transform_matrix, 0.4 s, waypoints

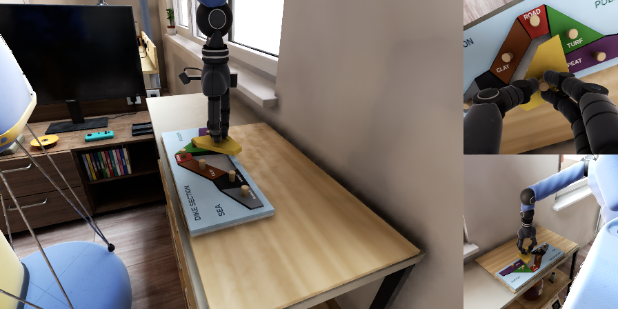R 606 -245 104, 1 0 -100, 51 86 1, 2, tips 0 -13 177, 15 13 178, -15 11 178. Camera 378 -801 388, 38 78 -50, 90 -43 1
matrix: -0.859 0.512 0.012 0.606 0.512 0.859 0.000 -0.245 -0.010 0.006 -1.000 0.104; gripper: 0.002; thumb: 0.000 -0.013 0.177; index: 0.015 0.013 0.178; middle: -0.015 0.011 0.178

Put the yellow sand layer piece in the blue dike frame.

matrix: -0.801 0.598 -0.005 0.592 0.598 0.801 -0.004 -0.257 0.001 -0.007 -1.000 0.081; gripper: 0.000; thumb: 0.000 -0.010 0.175; index: 0.015 0.008 0.177; middle: -0.015 0.009 0.177
